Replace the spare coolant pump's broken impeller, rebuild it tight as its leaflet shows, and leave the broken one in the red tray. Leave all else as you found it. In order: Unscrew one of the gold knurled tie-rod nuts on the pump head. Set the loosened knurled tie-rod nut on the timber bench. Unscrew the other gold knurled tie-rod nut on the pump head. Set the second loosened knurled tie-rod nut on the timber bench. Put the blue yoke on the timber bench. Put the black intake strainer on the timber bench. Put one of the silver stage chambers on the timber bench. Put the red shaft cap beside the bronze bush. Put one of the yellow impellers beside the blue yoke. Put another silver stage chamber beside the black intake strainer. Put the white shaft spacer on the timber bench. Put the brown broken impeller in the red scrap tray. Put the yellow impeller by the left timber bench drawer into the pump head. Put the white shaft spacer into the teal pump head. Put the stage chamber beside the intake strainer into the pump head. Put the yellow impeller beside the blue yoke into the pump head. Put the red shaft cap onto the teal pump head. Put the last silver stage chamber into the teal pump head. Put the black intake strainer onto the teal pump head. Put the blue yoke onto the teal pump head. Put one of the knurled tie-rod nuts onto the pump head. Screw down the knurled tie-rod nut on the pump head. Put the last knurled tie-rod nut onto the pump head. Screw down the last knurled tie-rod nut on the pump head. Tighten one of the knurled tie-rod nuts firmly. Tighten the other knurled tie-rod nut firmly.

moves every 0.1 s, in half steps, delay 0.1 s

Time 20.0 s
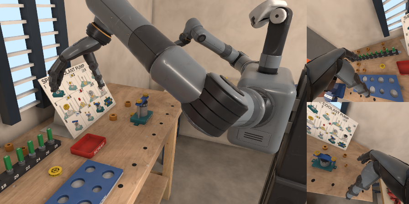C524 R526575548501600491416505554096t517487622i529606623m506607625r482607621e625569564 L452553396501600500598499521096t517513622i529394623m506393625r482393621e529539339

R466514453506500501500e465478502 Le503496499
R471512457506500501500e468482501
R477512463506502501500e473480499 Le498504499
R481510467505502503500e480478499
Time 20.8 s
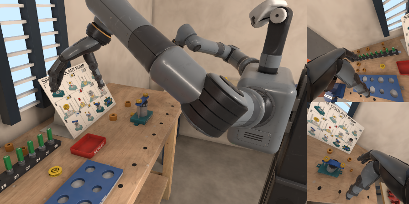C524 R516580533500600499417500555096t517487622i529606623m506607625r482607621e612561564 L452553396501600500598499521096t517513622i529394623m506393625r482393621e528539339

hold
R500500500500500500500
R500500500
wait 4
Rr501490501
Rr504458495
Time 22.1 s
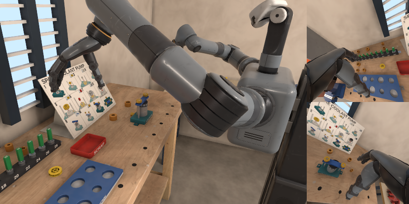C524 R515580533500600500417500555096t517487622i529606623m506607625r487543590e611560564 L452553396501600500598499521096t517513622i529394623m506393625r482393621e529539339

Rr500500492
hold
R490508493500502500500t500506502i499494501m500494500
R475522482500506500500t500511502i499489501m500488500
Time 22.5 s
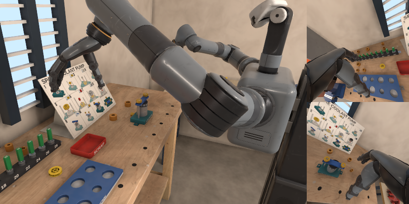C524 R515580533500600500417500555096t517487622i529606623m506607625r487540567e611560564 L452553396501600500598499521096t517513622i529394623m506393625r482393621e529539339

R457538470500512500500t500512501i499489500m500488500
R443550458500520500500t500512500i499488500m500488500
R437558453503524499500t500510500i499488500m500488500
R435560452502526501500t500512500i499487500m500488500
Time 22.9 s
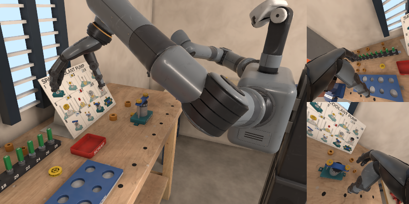C524 R509586528500600499421500561078t517499624i528594624m506595625r487540567e598565562 L452553397501600500598499521096t517513622i529394623m506393625r482393621e528539339

R435558452499528502500t500503500i500499500m500499500
R439558454500530500500t500516499i500494500m500494499r500500499
R447550460502526501500t500501500i500497500m500497500r500501500
R458538468501522503500t500503500m500495500e449504464
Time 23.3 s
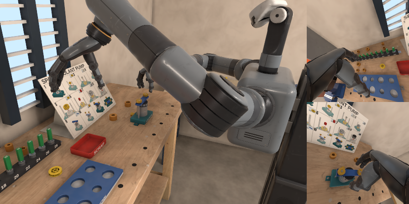C524 R493600516501600500437501578055t517512624i527583625m506584624r487540566e578572554 L452553396501600500598499521096t517513622i529394623m506393625r482393621e529539339

R476524481499540502500t501512498i499493499m500493499r500500499e453468466
R492510494500572500500t502530493i499486498m500486497r500500497e447432458 Le503494499
R500500500500594500500t500497500i500501500m500501500r500500501e446418448
R500496500500602500500r500500502e446416435
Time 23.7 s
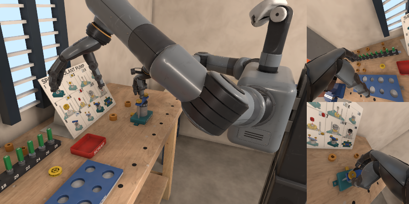C524 R487606512501600500467500594028t518528622i526572624m506574623r487540565e567566545 L452553397501600500598499521096t517513622i529394623m506393625r482393621e529538339

R500494500502578501500m500507502e463434446
R500496500502536501500
Ri500501500
hold
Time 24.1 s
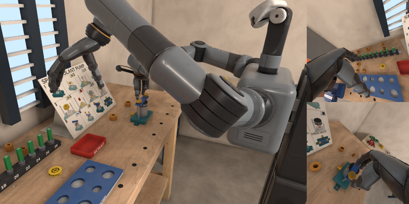C524 R487606512500600501520499598047t517515623i526578624m506579625r487540567e559553535 L451553396501600500598499521096t517513622i529394623m506393625r482393621e529539339

hold
R500500500
hold
R498502499
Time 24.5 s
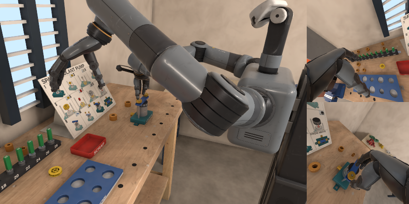C524 R487606512500600501520500598048t517514623i526579624m506579625r487540567e559553535 L452553397501600500598499521096t517513622i529394623m506393625r482393621e529539339

hold
hold
hold
hold
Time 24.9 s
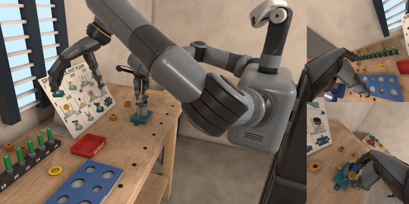C524 R487606512500600501520499598048t517514623i526579624m506579625r487540567e559554535 L452553396501600500598499521096t517513622i529394623m506393625r482393621e529539339

R498522499t500504500i500497500m500496500e499496497
R497542501498500499500t500509500i499492500m500491500e495494493
R497538501t500512500i499489500m500488500e497492494
R500524500t500511500i499489500m500488500e501492498
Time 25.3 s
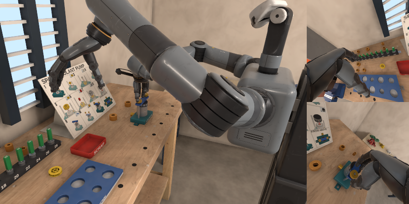C524 R487611512500600500520500598041t517518624i526575624m506575625r487540567e558553534 L452553396501600500598499521096t517513622i529394623m506393625r482393621e529539339

Rt500510500i499490500m500494500
R502502501500492500500t500499500i500498500m500499500
R501502498500454500500t501510497i500496498m500494497r500500499
R501502498499414502500t502524492i499489496m500488495r500500497
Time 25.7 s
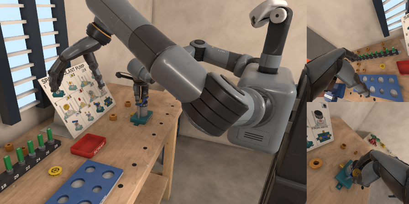C524 R487614512500600500518500598024t517526624i525566625m506566625r487540567e559552534 L452553396501600500598499521096t517513622i529394623m506393625r482393621e529539339

R503500499499394502500t503529488i499486495m500485493e565480564
R502498501499390502500t503531488i499484495m500484493r500500497
R502498501500390500500t503530488r500500497e581490564
R502498501500390500500r500500497
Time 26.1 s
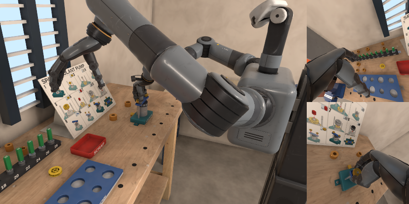C524 R487614512500600500448500585020t518529623i525566624m506565624r487541564e571549546 L452553396501600500598499521096t517513622i529394623m506393625r482393621e529539339

R502498501499388502500r500500497e579500547
R502498501497390501500
R502498501497400501500t502529488r500501497
R502498501497410501500e530492512
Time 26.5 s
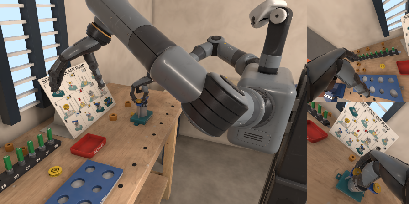C524 R487614512501600501404500529020t518529623i525566624m506565624r487541560e587549556 L452553397501600500598499521096t517513622i529394623m506393625r482393621e529539339

R502496501499432502500
R500496500499466502500r500501498
hold
hold
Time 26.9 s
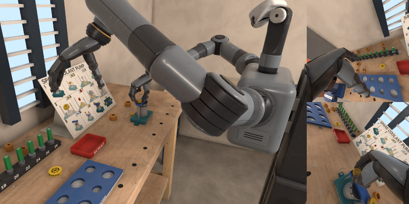C524 R487614512500600500405500470020t517529623i525566624m506565624r487542558e591548558 L452553396501600500598499521096t517513622i529394623m506393625r482393621e529539339

hold
Rt501517495i499491498m500491497
R497498501t500502500i500499500m500499500
R495498502t500499500i500501500m500501500
R492498502t500499500i500502500m500502500
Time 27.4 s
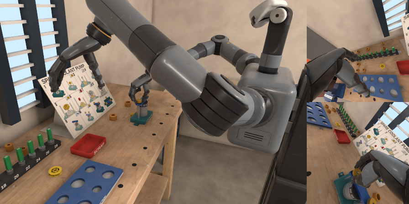C524 R487614512500600500405500470023t518527624i525566625m506566625r486542556e590548558 L452553396501600500598499521096t517513622i529394623m506393625r482393621e529539339

R489500503t500500499i500502500m500502500
R486502504t500500499i500503500m500503500
R484502505t499495499i501508500m500508500r500499503
R481500506t498490499i501513500m500513500r500499505
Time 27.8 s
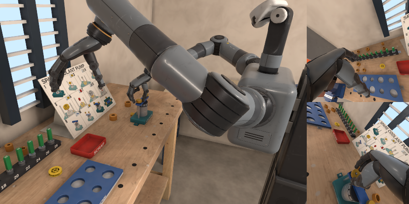C524 R485614513500600500405500470032t518520624i526569625m506569625r486542556e589548557 L452553396501600500598499521096t517513622i529394623m506393625r482393621e529539339

R481502506t498485499i502516500m500516500r500499505
R482502504t498481499i502517500m500517500r500499506
R484502505t499479499i502517500m500517500r500499505
R484502505t500490501i501511500
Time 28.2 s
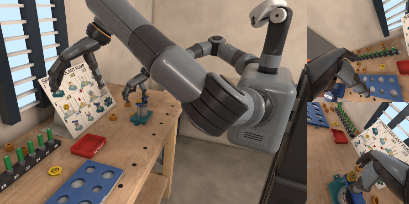C524 R481614514500600500405500470072t516501623i527590625m506589625r487540564e586549556 L452553396501600500598499521096t517513622i529394623m506393625r482393621e529539339

Rt501498501r500500502
R496500503500500500500t501503501
Rt501503500
hold
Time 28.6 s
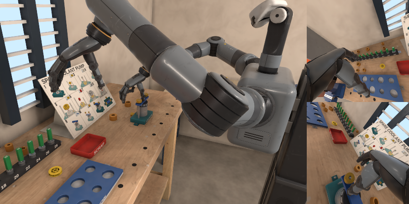C524 R479614514500600500405500470086t517495624i528598625m506597625r487540566e584549555 L452553396501600500598499521096t517513622i529394623m506393625r482393621e529539339

hold
hold
R502498501
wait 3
R482500495e481498490
R464500490e465500481
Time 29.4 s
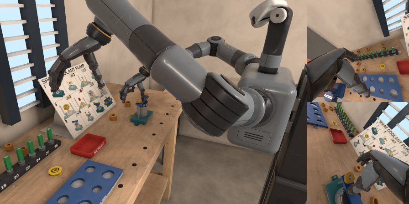C524 R479614514500600500405500470084t517496623i528598625m506597625r487540566e585549555 L452553396501600500598499521096t517513622i529394623m506393625r482393621e529539339

R459500483e464500478
R463498476
R477498463 L499500497
R493498453t505505502
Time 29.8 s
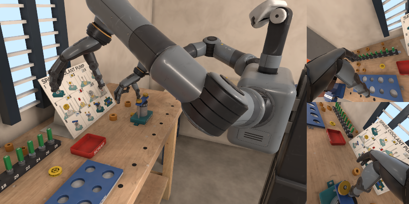C524 R472614512500600500405500470088t513493622i528598625m506597625r487540566e578549551 L452553397501600500598499521096t517513622i529394623m506393625r482393621e529539339

R515498456
R534498462t512501502
R545502488500502500500t511494500 L506498494
R543500514t506492499
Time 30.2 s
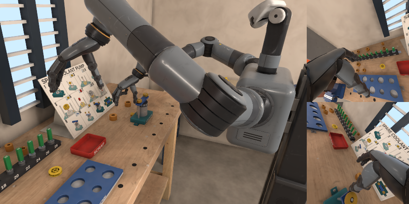C524 R472614505500600500405500469078t514503625i528598625m506597625r487540566e576549551 L451553397501600500598499521096t517513622i529394623m506393625r482393621e529539339

R525500534t499496499 L503498506
R505502541t496497499
R483500536t494499499
R468498526t493502500
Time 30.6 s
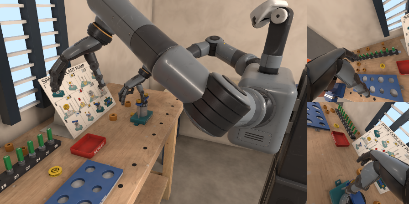C524 R479614509500600500405500470087t523494623i528598625m506597625r487540566e582549554 L452553396501600500598499521096t517513622i529394623m506393625r482393621e529539339

R460498506t493506501e475498484
R460498485t496509502
R471498466t500510502
R489498453t503510502
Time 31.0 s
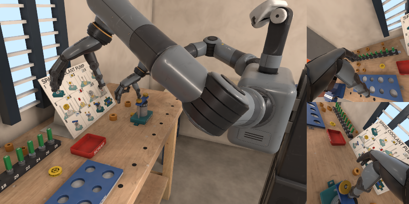C524 R472614512500600500405500470090t512491622i528598625m506597625r487540566e578549551 L452553397501600500598499520096t517513622i529394623m506393625r482393621e529539339

R512498456t506507502 L501500494
R532500465t510503502
R541500490t509497501
R541500513t506493500 L505496503
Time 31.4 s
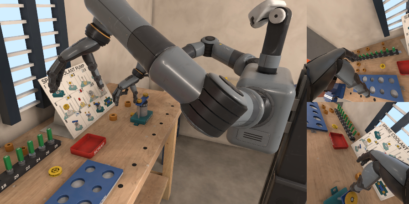C524 R473614504500600500405500469075t514505625i528598625m506597625r487540566e576549551 L451554396501600500598499521096t517513622i529394623m506393625r482393621e529539339

R527500535t502491499 L502498508
R509502543t499490498
R485502540t495491498 L498500504
R468500530t493495499e484500491
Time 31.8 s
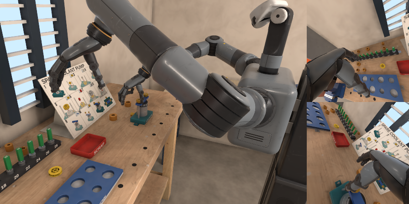C524 R479613507500600500405500470081t525500625i528598625m506597625r487540566e582549554 L452553396501600500598499521096t517513622i529394623m506393625r482393621e529539339

R459498510t492502500e471496482
R457498486t493508501e466502479
R471500466t496511502
R489500453t501511502 L499502493
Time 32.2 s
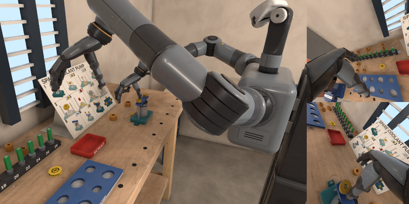C524 R472614512500600500405500470093t513487621i528598625m506597625r487540566e578549551 L452553397501600500598499520096t517513622i529394623m506393625r482393621e529539339

R511498454t505508502 L502500492
R532498461t510505502
R543500482
R543502509t510492500
